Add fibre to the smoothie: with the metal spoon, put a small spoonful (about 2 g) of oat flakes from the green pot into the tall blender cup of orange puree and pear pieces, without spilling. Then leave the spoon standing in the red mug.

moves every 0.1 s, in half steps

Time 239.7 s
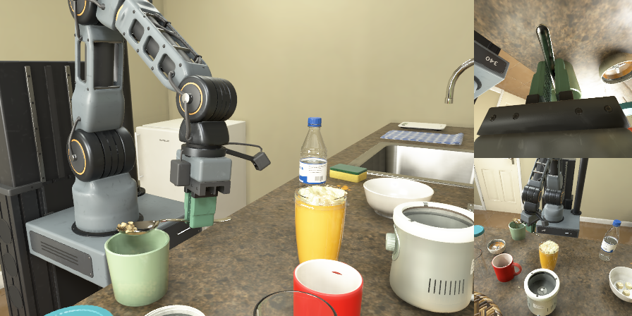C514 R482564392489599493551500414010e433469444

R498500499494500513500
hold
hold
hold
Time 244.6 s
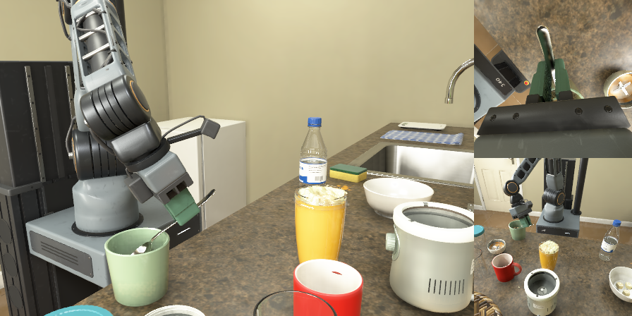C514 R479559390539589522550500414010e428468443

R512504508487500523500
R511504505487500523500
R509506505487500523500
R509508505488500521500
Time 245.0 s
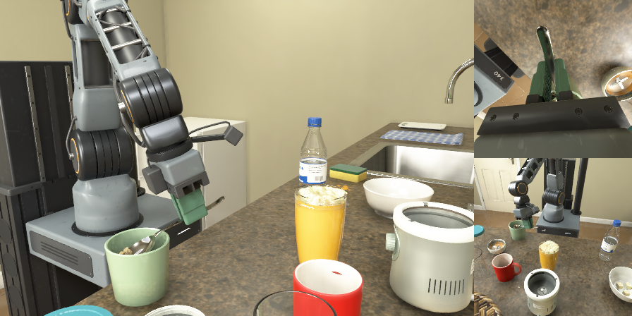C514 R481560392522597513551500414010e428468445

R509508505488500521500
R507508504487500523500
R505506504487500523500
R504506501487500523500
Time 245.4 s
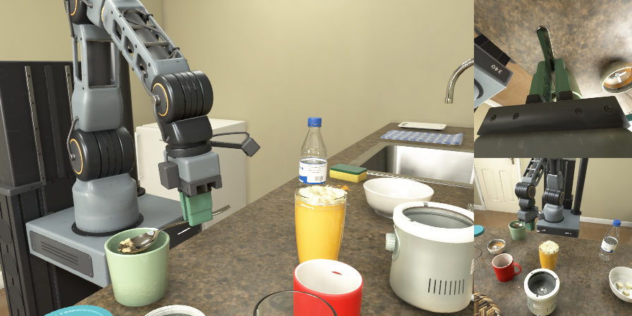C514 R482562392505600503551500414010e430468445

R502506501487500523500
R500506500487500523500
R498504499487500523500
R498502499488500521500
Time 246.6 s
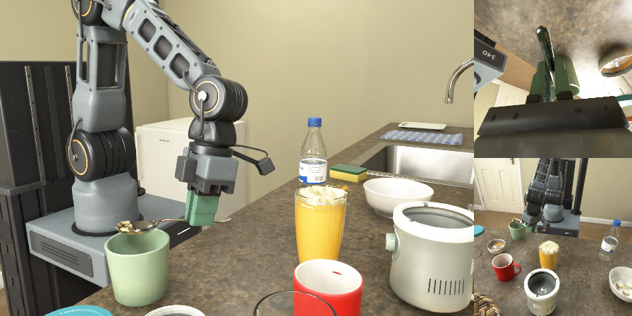C514 R482563392481598488551500414010e435469444

R512480503
R517474505
R525464507
R535458510
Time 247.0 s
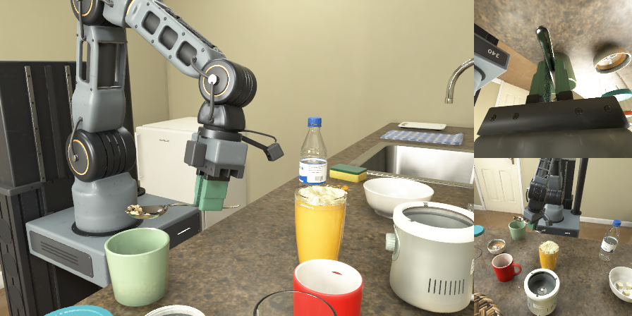C514 R487556394481598488551500414010e435469445

R546452513
R554452514
R564456517502502499500
R572462519
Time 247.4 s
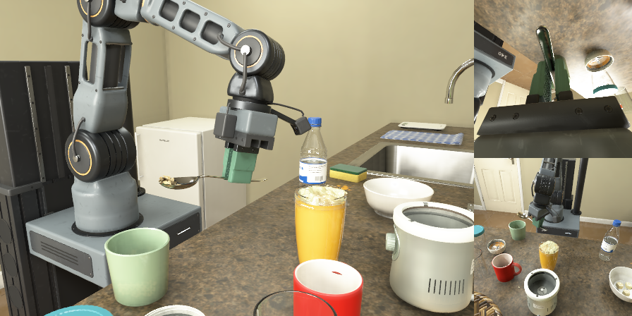C514 R500546397481598489550500414010e439470444

R579468521
R585476523
R587484523
R589492522501498498500
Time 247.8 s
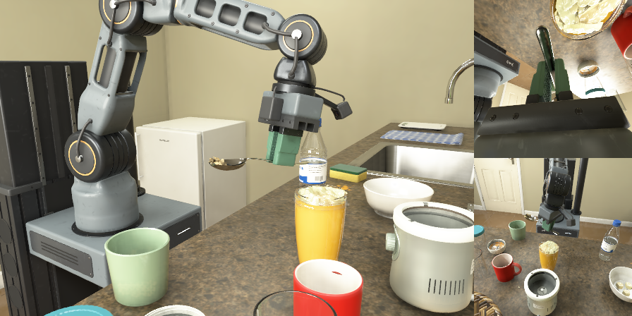C514 R518541402481598489550500414010e450473441

R589500522
R589506522501500498500
R589510524
R587514523
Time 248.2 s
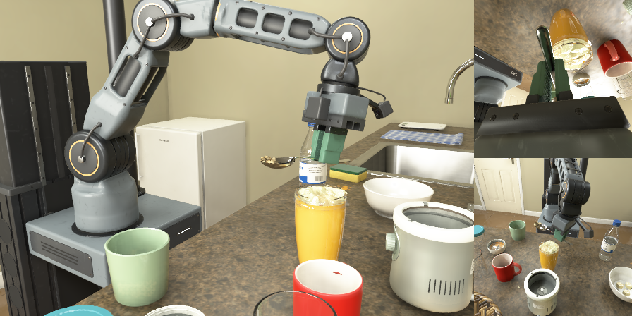C514 R538543407482598490551500414010e465481439

R581516522
R575518520
R566516517
R555514512501500498500
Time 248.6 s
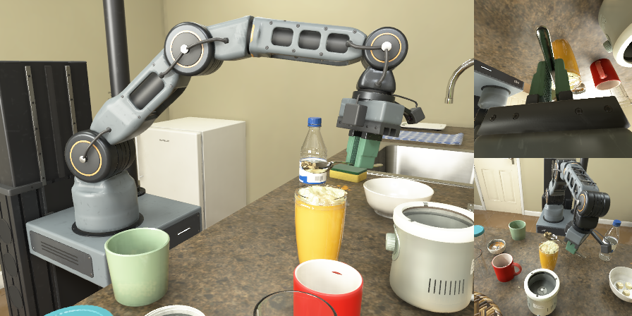C514 R553546412482598490551500414010e479493439

R541512510
R529510506
R519506506
R512502503
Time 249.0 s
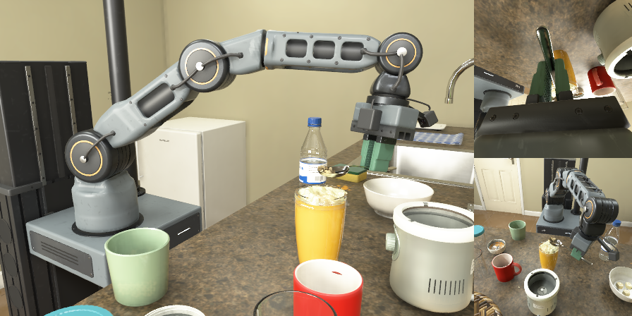C514 R559548413483598490551500414010e485500439

hold
hold
R500500500
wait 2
R501496498501502496500
R503490497505502491500
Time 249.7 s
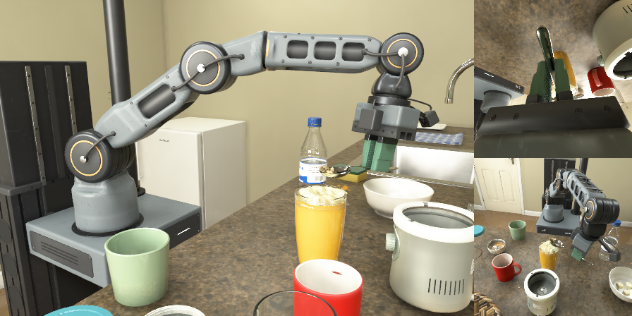C514 R560548413484598490550500414010e485501438

R503482497509504482500
R504478495514506475500
R502474492515508471500
R501474490515508471500
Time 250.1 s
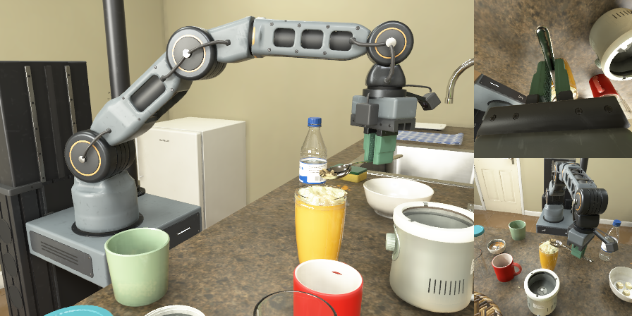C514 R561544412500600500546499411010e479494437

R499472489515508471500
R497472489515506471500
R495472488513506470500
R493472490512508472500
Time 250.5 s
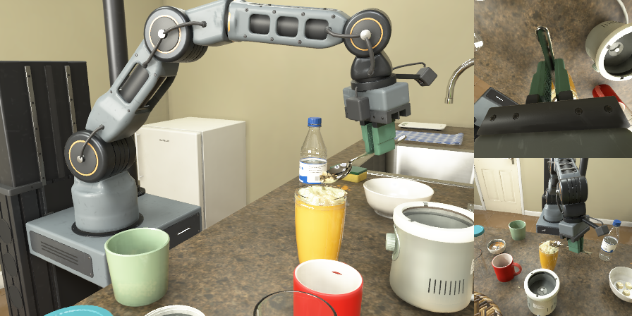C514 R560538410523597510541500409010e470485436

R491472489512508472500
R489474488512506472500
R489474488510506474500
R487476488509506476500
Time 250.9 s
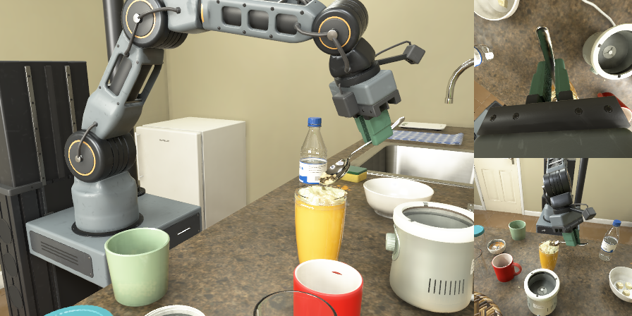C514 R558532407543589516536500407010e460479436

R486478490509506478500
R484478489509506478500
R482478489507506477500
R482478489507506475500
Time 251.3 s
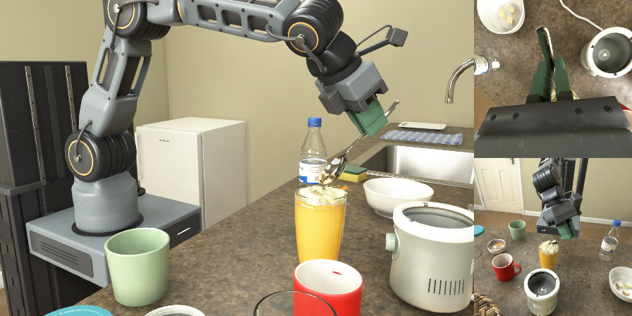C514 R555527405559579519531499405010e452475437

R481480488507506475500
R478480489508506473500
R476478491508504471500
R472478490509504469500
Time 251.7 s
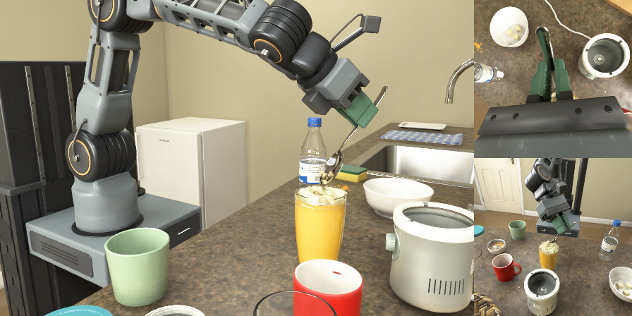C514 R550523402574564520527499404010e444472439

R468480489509506467500
R466480488509506467500
R465482490508506467500
R465484490508504467500
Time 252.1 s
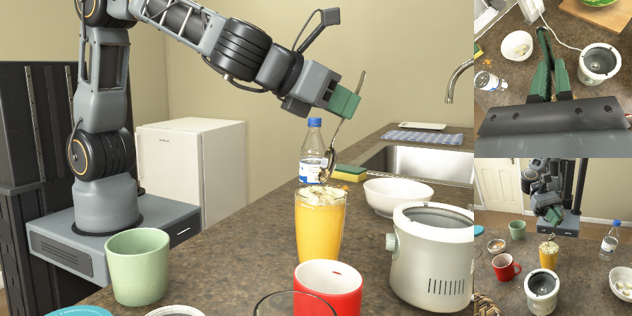C514 R543519400588542520522500403010e437470442

R464486489508504465500
R464488489508504465500
R463492491506502466500
R466494494505502468500
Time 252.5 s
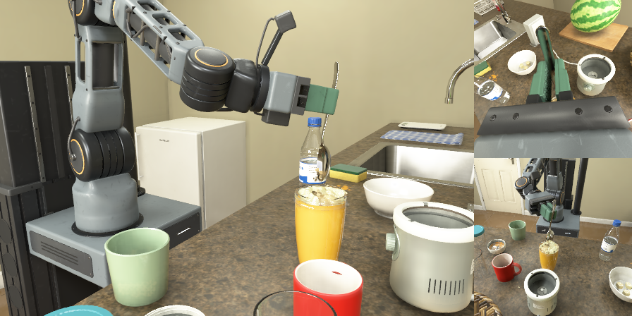C514 R535516398597517519520500402010e434469443

R474496495505502474500
R483498495503502484500
hold
R498500499501500498500
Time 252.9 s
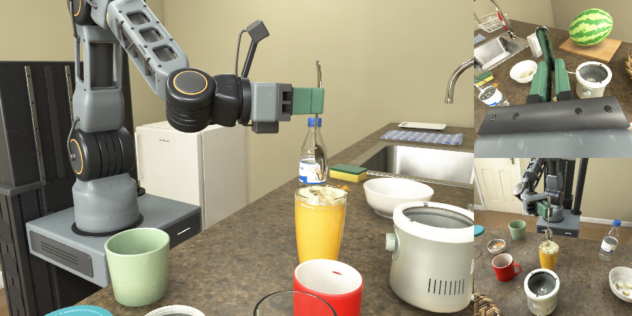C514 R531515397598504518518500402010e433469442

hold
hold
hold
hold
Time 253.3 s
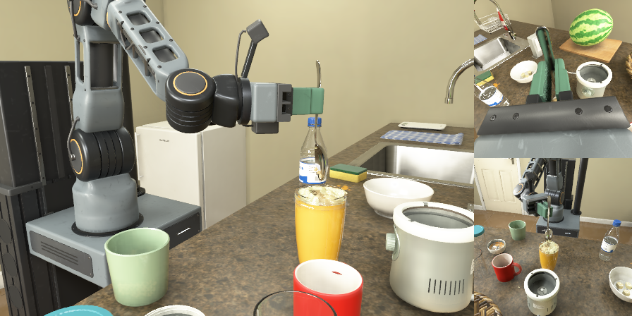C514 R531515397598503518518500402010e433469442

hold
hold
hold
hold
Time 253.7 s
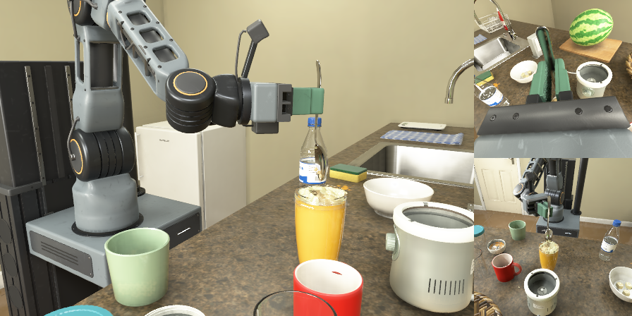C514 R531515397598503518518500402010e433469442

hold
hold
hold
hold
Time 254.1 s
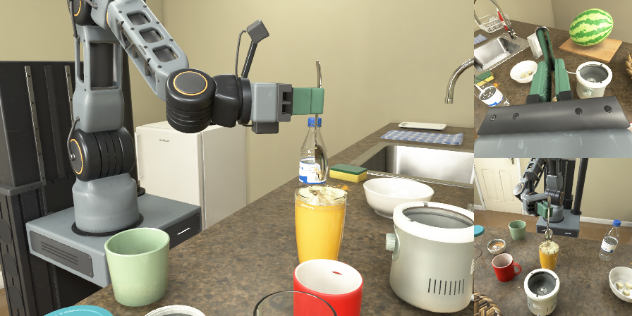C514 R531515397598503518518500402010e433469442

hold
hold
hold
hold
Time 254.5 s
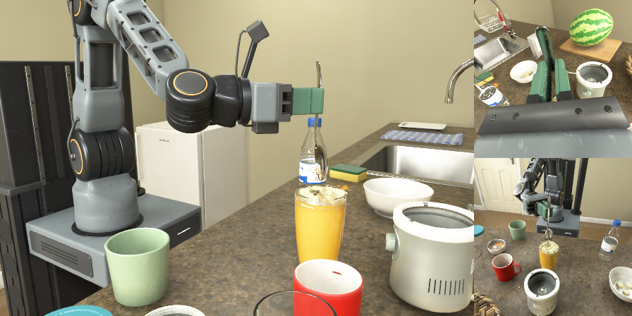C514 R531515397598503518518500402010e433469442

hold
hold
hold
hold
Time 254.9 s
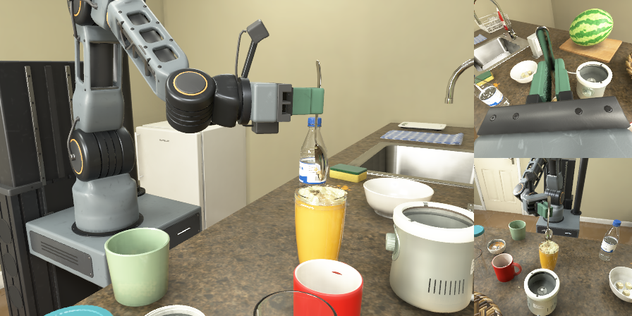C514 R531515397598503518518500402010e433469442

hold
hold
hold
hold
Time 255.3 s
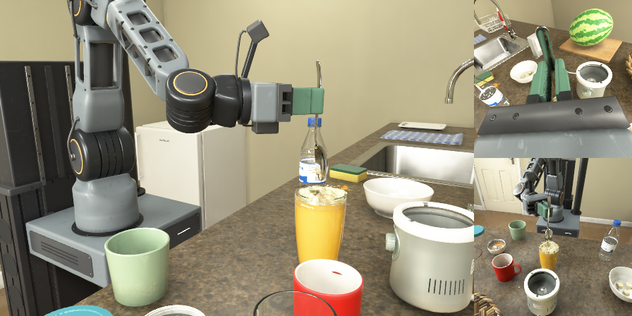C514 R531515397598503518518500402010e433469442

hold
hold
hold
hold
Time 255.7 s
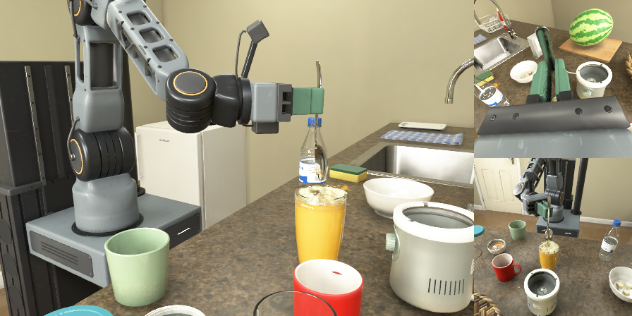C514 R531515397598503518518500402010e433469442

hold
hold
hold
hold
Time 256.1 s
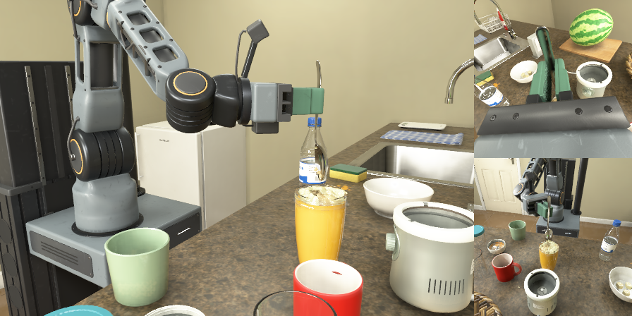C514 R531515397598503518518500402010e433469442

hold
hold
hold
hold
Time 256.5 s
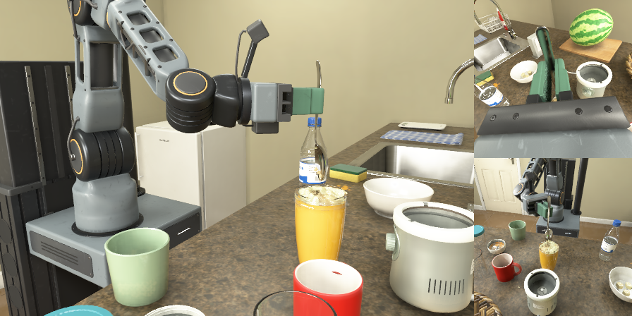C514 R531515397598503518518500402010e433469442

hold
hold
hold
hold
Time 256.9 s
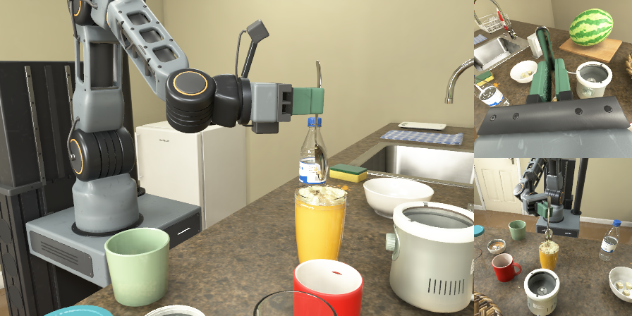C514 R531515397598503518518500402010e433469442

hold
hold
hold
hold
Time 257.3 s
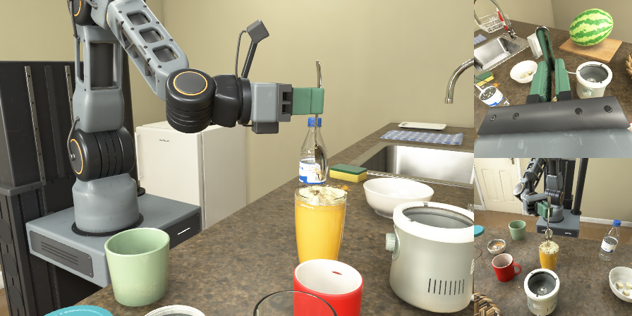C514 R531515397598503518518500402010e433469442

hold
hold
hold
hold
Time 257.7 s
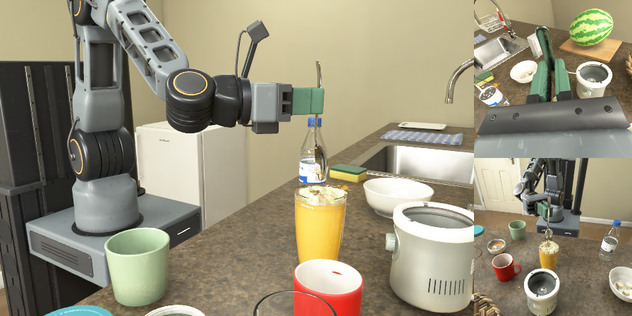C514 R531515397598503518518500402010e433469442

hold
hold
hold
hold
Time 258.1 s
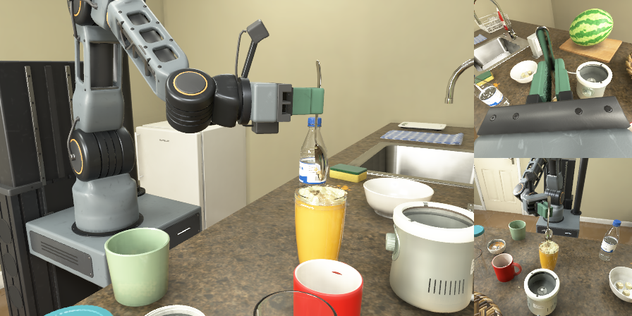C514 R531515397598503518518500402010e433469442

hold
hold
hold
hold
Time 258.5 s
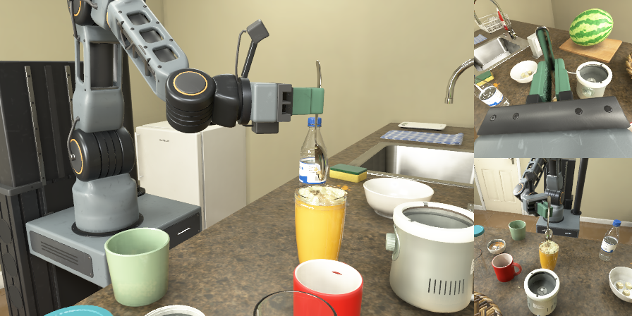C514 R531515397598503518518500402010e433469442

hold
hold
hold
hold
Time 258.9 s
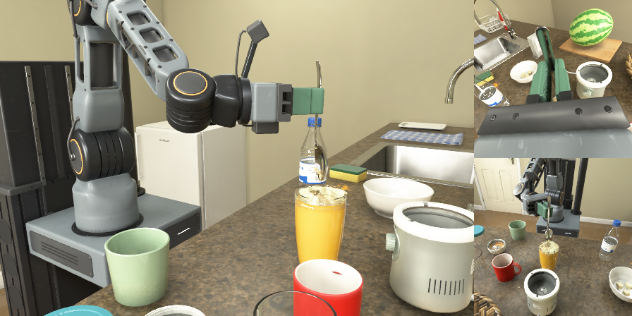C514 R531515397598503518518500402010e433469442

hold
hold
hold
hold
